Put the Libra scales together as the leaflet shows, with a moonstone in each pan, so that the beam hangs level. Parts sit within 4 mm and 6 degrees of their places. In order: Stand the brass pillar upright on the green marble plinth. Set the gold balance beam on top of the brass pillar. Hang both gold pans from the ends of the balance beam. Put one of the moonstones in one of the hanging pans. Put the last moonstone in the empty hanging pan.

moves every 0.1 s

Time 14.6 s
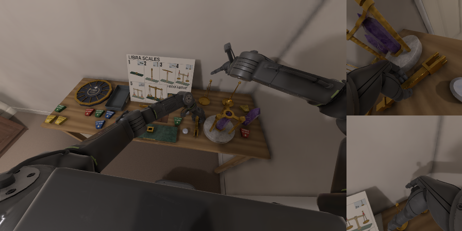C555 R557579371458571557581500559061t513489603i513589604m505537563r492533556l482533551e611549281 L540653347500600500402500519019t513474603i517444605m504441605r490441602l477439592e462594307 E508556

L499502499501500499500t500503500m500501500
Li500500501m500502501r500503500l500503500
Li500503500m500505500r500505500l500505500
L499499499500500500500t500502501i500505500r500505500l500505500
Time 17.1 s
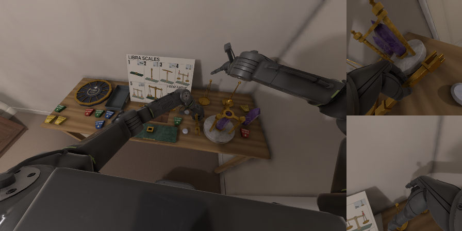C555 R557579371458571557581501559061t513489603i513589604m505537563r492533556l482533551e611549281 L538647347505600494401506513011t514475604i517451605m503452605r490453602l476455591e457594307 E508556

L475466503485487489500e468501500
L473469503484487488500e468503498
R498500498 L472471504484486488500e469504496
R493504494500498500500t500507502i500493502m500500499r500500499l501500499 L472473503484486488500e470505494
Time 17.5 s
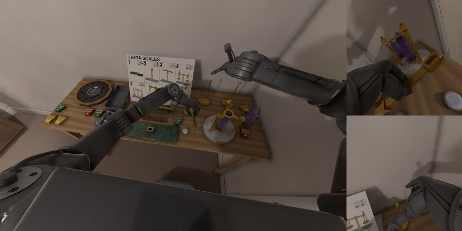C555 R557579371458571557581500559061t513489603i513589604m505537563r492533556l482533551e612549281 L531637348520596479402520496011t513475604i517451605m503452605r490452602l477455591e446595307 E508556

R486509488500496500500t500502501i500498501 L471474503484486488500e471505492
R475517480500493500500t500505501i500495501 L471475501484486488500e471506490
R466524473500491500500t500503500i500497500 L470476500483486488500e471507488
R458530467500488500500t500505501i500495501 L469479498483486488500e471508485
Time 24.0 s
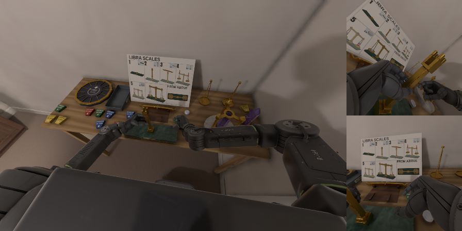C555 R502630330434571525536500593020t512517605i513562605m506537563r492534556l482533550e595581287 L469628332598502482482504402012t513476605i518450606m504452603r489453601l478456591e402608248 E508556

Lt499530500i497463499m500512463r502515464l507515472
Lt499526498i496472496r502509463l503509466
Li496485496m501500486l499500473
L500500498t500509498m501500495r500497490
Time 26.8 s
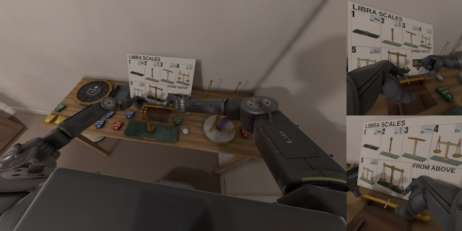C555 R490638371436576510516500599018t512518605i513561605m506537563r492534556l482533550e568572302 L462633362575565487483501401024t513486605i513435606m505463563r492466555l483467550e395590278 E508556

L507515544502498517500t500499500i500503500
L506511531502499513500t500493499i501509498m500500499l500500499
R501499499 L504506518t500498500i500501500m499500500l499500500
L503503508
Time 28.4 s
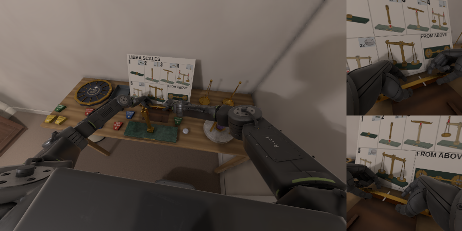C555 R488650372436576509515501599011t513523604i513557605m505537562r492534555l482533550e561580299 L465650375564576490484500401012t513478604i513443605m506463562r492466555l482467550e409596289 E508556

hold
Ri500501500 Lm499500500
Rt500502500i500497500 Lt500498500i500502500
Rt500504500i500495500 Lt500496500i500504500
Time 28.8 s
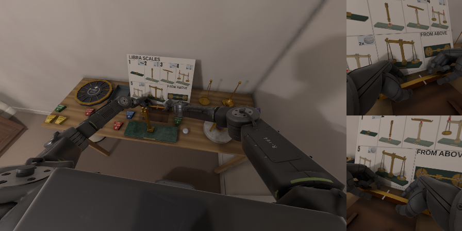C555 R488651372437577510515500599012t513522604i513556605m505537562r492534555l482533550e560581300 L465651375563577490484501401012t513478604i513443605m505463562r492466555l483467550e409597290 E508556

Rt500504500
Rt500504500i501495500 Lt500496500i500504500
Rt500503500i501495500 Lt500497500i500504500
Rt500503500i501495500 Lt500497500i500504500
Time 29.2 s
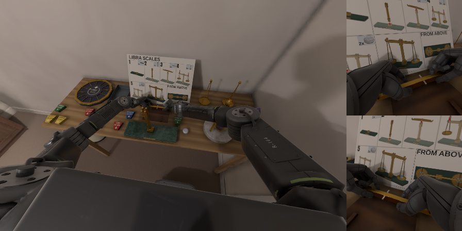C555 R488651372437577510515500599004t513527604i513550606m505537562r492534555l482533550e560581300 L465651376563577490484501401006t513474604i513448605m505463562r492466555l483467549e409597290 E508556

Rt500503500i500495500 Lt499496500i500504500
Rt500504500i500495500 Lt499501500i500505500
Rt500501500i500498499 Li500505500
Rt500505498i501493497m500500499r500500499l500500499 Li501505500
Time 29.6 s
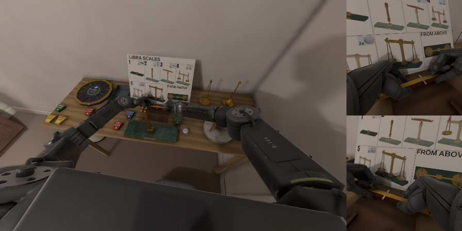C555 R488651372437577510515500599002t513528605i513548606m505537562r492534555l482533550e560581300 L465651376563577490484501401004t512474604i513453606m505463562r492466555l483467549e409597290 E508556

Rt501510496i502489495m500500497r500500497l500500498
Rt501513496i502487495 Lt501494499i501505498
Rm500500497l500500498 Lt501489497i501509496m500500497r500500498l500500499
Rt501513496m500500497r500500498l500500498 Lt501485496i502513494l500500498
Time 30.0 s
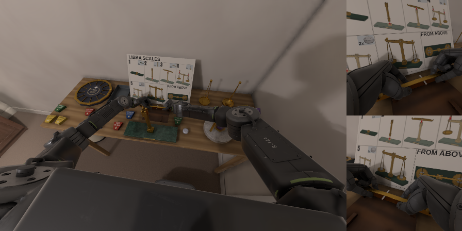C555 R488651372437577509515500599001t513528604i514546605m505537559r492533553l483533547e560581299 L465651375563577490484501401002t513473604i514455605m505463561r492466554l483467549e409597289 E508556

Rr500500498 Li502512495r500500497
Rm500500497r500500498l500500498 L501500498i502512495m500500497l500500498
Lr500500498l500500498
Rm500500498r500500498l500500498 Lm500500497r500500498
Rm500500498r500500498
R500500498500501500500 Lm500500498r500500498l500500498
hold
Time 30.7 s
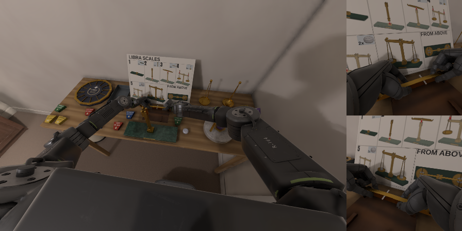C555 R488651372437577509515500599001t513528604i514546605m506537554r492533549l483534544e560581299 L465651375563577490484500401001t513472604i514455605m505463556r492466550l482467545e409597289 E508556

Rm500501498r499501499l500501499 Lm501500498r500500498
hold
R500496498 L501495498m500500498r500499498l500499499
R501487498 L501487498e494491502
R500473496r500501499l499500499e511481507 L501473496t501489497i502510496m500499498e486485501
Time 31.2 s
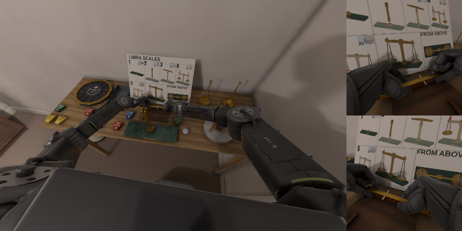C555 R488650371437577509515501599001t512529604i514546605m506538553r492534548l482535544e560581299 L465650375563577490484500401001t512472604i514455605m505463554r492466548l482466544e409596289 E508556

R500456492t502511496i502489496e519470510 L500456492t502491497r499499499l500499499
R499445486t502513496i502488495e524463511 L499445486t501492498i501508497
R498439479r500501499e527460509 L498438479t501491497i501510496
R497437474e525460507 L497437474t501489497i502511496r500499500
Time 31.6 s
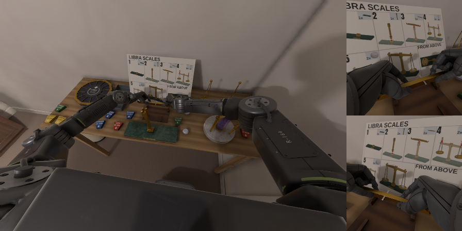C555 R487635368437577510516500599001t512529604i514546605m506538553r492535547l481535543e568570302 L465635372563577490484501401002t512473604i514455605m506462552r491465547l482465543e399588287 E508556

R497436470e523458505 L497436470t501487496i502512495
R497437466e521458503 L496438466t502487496i502513495
R496439462e518463501 L496440462
R495443457e517466499 L495443458
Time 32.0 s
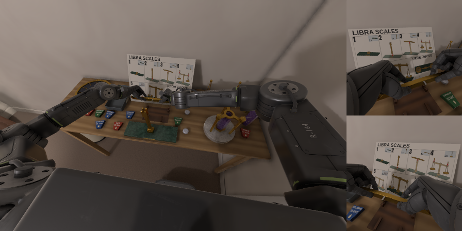C555 R485615358437577510516500599001t512528604i514546605m506538553r492536547l481535543e576558303 L463615362563577491485501401001t512472604i514455605m506462552r492464547l482465543e388577281 E508556

R495446453e512467499 L494447454499500500500
R494451451e510470499 L494451451
R494455451 L494456451
R495465454e502479499 L495465454
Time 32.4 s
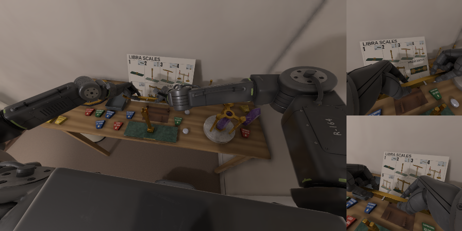C555 R483599344437577510516500599001t512528604i514546605m506538553r492536547l481535543e579548303 L461599347563577491485500401001t512472604i514455605m506462552r492464547l482465543e379561272 E508556

R496480458e499488500 L496480458
R496493464 L496493465
R497502471 L497502471
R498504479 L498504479
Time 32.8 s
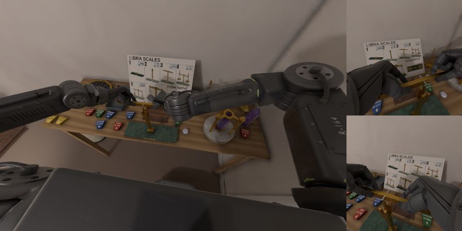C555 R481596332437577510516500599001t512528604i514546605m506538553r492536547l481535543e579547303 L459596335563577490485500401001t512472604i514455605m506462552r492464547l482465543e376548264 E508556

R499503487 L499504487
hold
hold
hold
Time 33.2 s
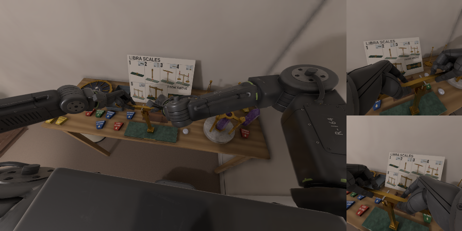C555 R481597329437577510516501599001t512528604i514546605m506538553r492536547l481535543e579548303 L459597332564577490485500401001t512472604i514455605m506462552r492464547l482465543e375545262 E508556

L501499498
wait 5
L501500498
hold
hold
hold
R502501499499500501500 L502500499499500501500
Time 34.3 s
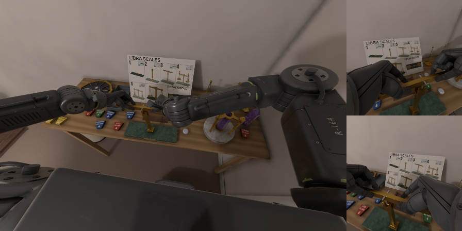C555 R481597329437577510516501599001t512528604i514546605m506538553r492536547l481535543e579548303 L459597332564577490485500401001t512472604i514455605m506462552r492464547l482465543e375545262 E508556

R502503500498500502500 L502502500498500501500
R502507500t503513495i502489496 L502506500498500501500
R501510500 L502509499
R501513499e499509500 L501513499
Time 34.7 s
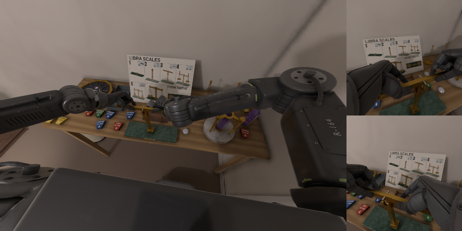C555 R481599329436576508516503599001t513528604i514546605m506538553r492536547l481535543e579550303 L459599333563577488485498401001t512472604i514455605m506462552r492464547l482465543e375547263 E508556

R501515498e498510500 L501515498
R501515498e498510500 L501515498
R501513499e499509500 L501513498
R501509499e499507500 L501510498
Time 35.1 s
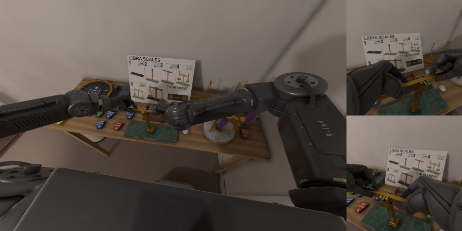C555 R481604329436576508516503599001t513529604i514546605m506538553r492536547l481535543e579553303 L459604332563577488485498401001t512472604i514455605m506462552r492464547l482465543e376549264 E508556

R501505499e498504500
L501502499
hold
hold
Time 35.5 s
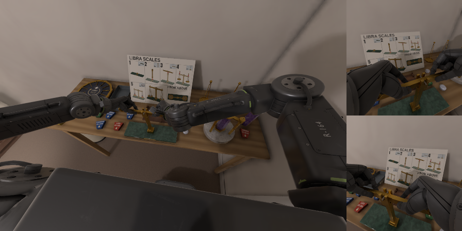C555 R481606329436576508516503599001t513528604i514546605m506538553r492536547l481535543e579554303 L459606333563577488485498401001t512472604i514455605m506462552r492464547l482465543e376550265 E508556

hold
R501499499500500500500t501507498i501494498 L501500498t500493498i501506498
Rt500499500i500499500 Lt499500500i500500501
Ri500501500 Lt500501500i500499500
Rt500499500i500502500 Lt500502500i500499499
Rt500498500i500502500 Lt500502500i500499499
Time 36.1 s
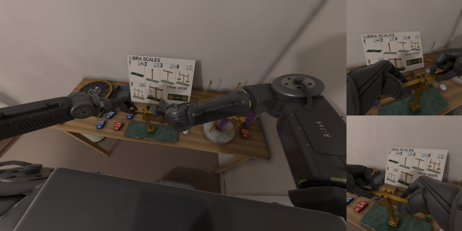C555 R481606329436576508516503599004t512526604i514547606m506538553r492536547l481535543e578554303 L459606333563577488485498401004t512474605i514454606m506462552r492464547l482465543e376550265 E508556

Rt500498500i499503500 Lt500502500i499496499
Rt500494500i499508500m500498503r500500502l501499503 Lt500506499i499487498m500501504r500500501l500501503
Rt500496500m500499503r500499503l500499503 Lt501505500m500501505r500502505
Rt500498500m500500505r500498506l501498505 Lt500502500i499492500m500501506r500501504l500501505
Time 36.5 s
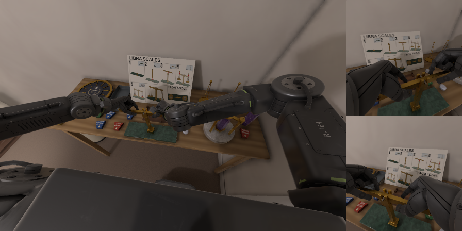C555 R481606329436576508516503599011t512521604i513554605m506537555r492535549l482534545e578554303 L459606333563577488485497401012t512479604i513445604m506463555r492465549l482466545e376550265 E508556

Rt501501500m500500503l500500503 Lt501498500i500498501
R503495498t501500500i500502500m500498504r500500503l500500503 L499495499t500499500i500500501m499499503r500500502
R507487498m500499504r500500503l500500502 L496487500m499500502l500500502
R512480506500501500500t500497500i500503500m500499503r500500502 L498479507t500503500i500497500r500500502
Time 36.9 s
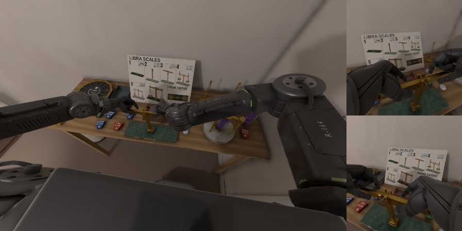C555 R482604329436576508516503599012t513522604i513557606m506536560r492534554l482534548e579553303 L458605333563577488485497401013t513479604i513443605m505463560r492466553l482466548e376549264 E508556

R518476522500504500500e514481496 L505475518m500500502r500500502
R521480539501507501500i500502500m500501501r500500501l500500501e512484497 L517477530t500503500i500497500
R521486555501510501500e508489498 L528484539
R520493564501511501500t500499500i500501500m500501501e501496500 L531491540t500502500i500499500m500500501r500500501
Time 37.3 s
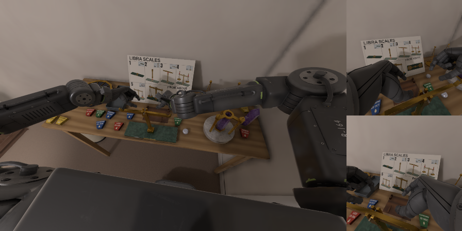C555 R487598340436576512522502598016t513519604i513560606m506536561r492534555l482533550e583548302 L462598341563577488484497401018t512482604i513439605m505463561r492466554l482466549e378558270 E508556

R519497568501512501500e494499503 L527495533
R519498567502512501500t500498500i500501500e491501504 L519497521r500501501
R518498564502512501500e487501505 L511497509
R516498555502511501500i500501500e485502505
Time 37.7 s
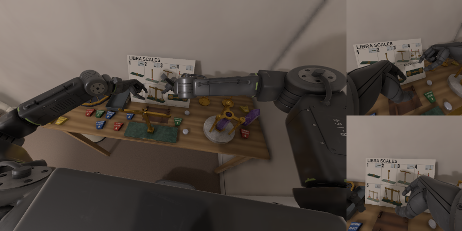C555 R493597362437575521534502594018t513518604i513561606m506537562r492534555l482533550e581548302 L469597349563577488484497401019t512483604i513439605m505463562r492466555l482466549e384569278 E508556

R513498543501509501500 Ll501501501
R509499528
R505500515501504500500
R502499505501502500500
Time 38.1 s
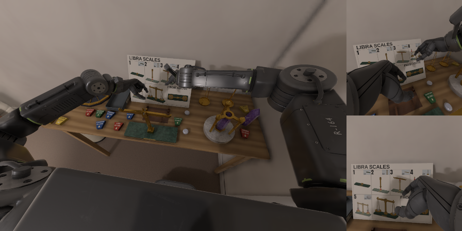C555 R497597374439574526541502591019t513517604i513561606m506537562r492534555l482533550e578548303 L469596350563577488485497401019t512483604i513439605m505463562r492467556l482467550e384569279 E508556

R501499501
R501499499
hold
L501500499
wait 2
L500500499
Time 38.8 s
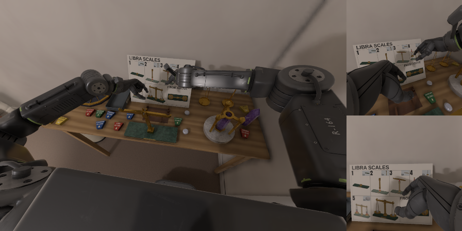C555 R497597375439574527542501591019t512517604i513561606m506537562r492534555l482533550e577548303 L469597350563577488485497401019t512483604i513439605m505463562r492467556l482467550e384569279 E508556

hold
hold
L501499499
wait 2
R501497499 L501497499
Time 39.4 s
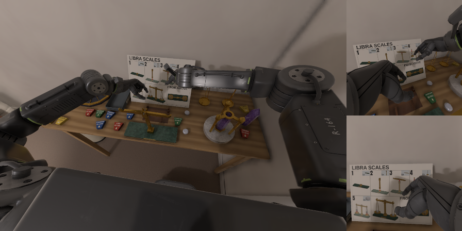C555 R497597375439574527542501591019t513517604i513561606m506537562r492534555l482533550e577548303 L469597350563577488485497401019t512483604i513439605m505463562r492467556l482467550e384569279 E508556

R501493499e499493500 L501493499e501494502
R501485499e499485500 L501485499e501487502
R501477498e499478500 L501477499e501480502
R501469498e500473500 L501469498e501476502
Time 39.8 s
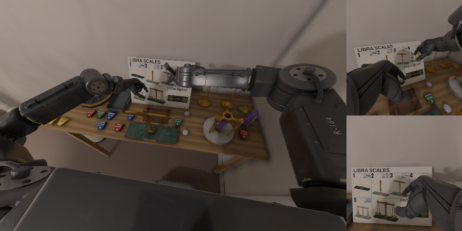C555 R497596375439574527542501591019t512517604i513561606m506537562r492534555l482533550e577549303 L469596350563577488485497401019t512483604i513439605m505463562r492467556l482467550e384570279 E508556

R501469498e500473500 L501469498e501475502
R501472499e499475500 L501472498e501476501
R501474499e499476500 L500474499e501476501
R501474499e499475500 L500474499e501476501
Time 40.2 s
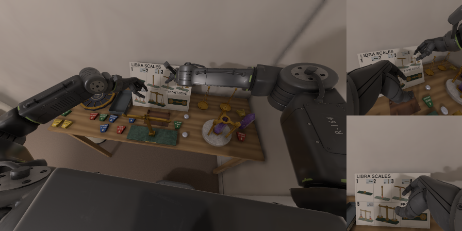C555 R497595375439574527542501591019t513517604i513561606m506537562r492534555l482533550e578548303 L469595350563577488485497401019t512483604i513439605m505463562r492467556l482467550e384570279 E508556

R501475498e499475500 L501475499e501476501
R501474498e499475500 L501474498e501475501
R501473498e499474500 L501473498e501475502
R501476499e499477500 L501476498e501477501
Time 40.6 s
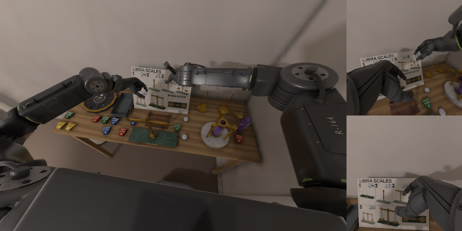C555 R497595375439574527542501591019t513517604i513561606m506537562r492534555l482533550e578548303 L469595350563577488485497401019t512483604i513439605m505463562r492467556l482467550e384569279 E508556

R501476499e499477500 L501476499e502477501
R501474499e499475500 L501473499e502475501
R501473498e499473500 L501473499e502473501
R501476498e498475501 L501476498e501474501
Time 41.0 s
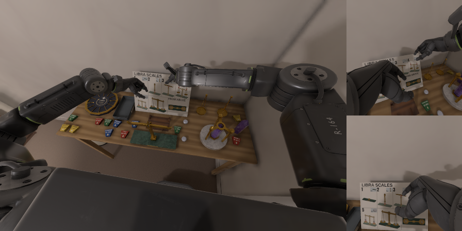C555 R497596375439574527542501591019t513517604i513561606m506537562r492534555l482533550e578549303 L469596350563577488485497401019t512483604i513439605m505463562r492467556l482467550e384570279 E508556

R501484498e498483501 L501484498e501482501
hold
hold
hold
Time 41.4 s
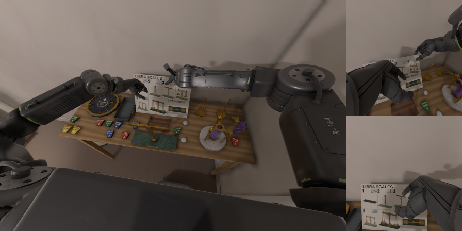C555 R497597375439574527542501591019t513517604i513561606m506537562r492534555l482533550e577548303 L469597350563577488485497401019t512483604i513439605m505463562r492467556l482467550e384569279 E508556

hold
hold
hold
B501496495
B503484482
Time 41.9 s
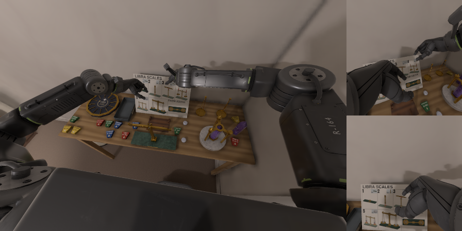C555 R497597375439575527542501591019t513517604i513561606m506537562r492534555l482533550e578548303 L469596350563577488485498401019t512483604i513439605m505463562r492467556l482467550e385569279 E508556

B506469468
B507461460
B506464463
B504477476
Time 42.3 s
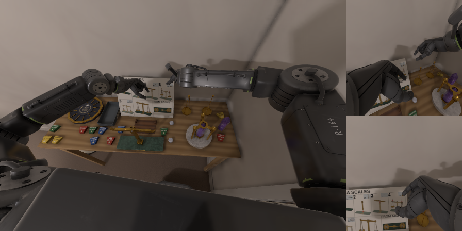C555 R498597374439574527542502591019t513517604i513561606m506537562r492534555l482533550e577548302 L470596350562577488484497401019t512483604i513439605m505463562r492467556l482467550e383570279 E508556

hold
hold
hold
hold
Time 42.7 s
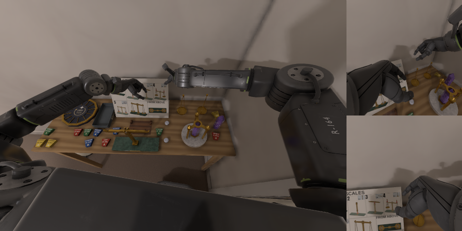C555 R496597374439575527542501591019t513517604i513561606m506537562r492534555l482533550e578548304 L468596350563577488485498401019t512483604i513439605m505463562r492467556l482467550e385568278 E508556

hold
hold
hold
hold
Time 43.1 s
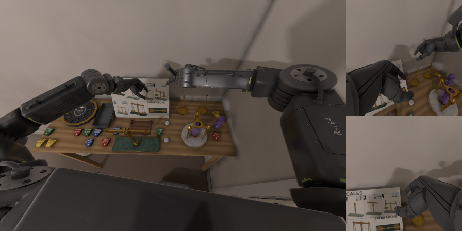C555 R497597374439574527542501591019t513517604i513561606m506537562r492534555l482533550e576548303 L469596350562577488485497401019t512483604i513439605m505463562r492467556l482467550e383569279 E508556

hold
hold
hold
hold
